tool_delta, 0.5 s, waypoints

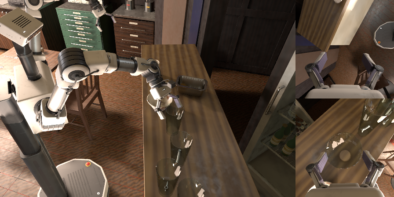R 108 663 665, 47 72 -51, -73 0 -68, 96. L -255 571 1363, 47 86 -18, -82 36 -45, 96. Camera 779, 0 66 75, 100 0 0

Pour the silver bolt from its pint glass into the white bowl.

R553530444488498513500 L497501499500500500500
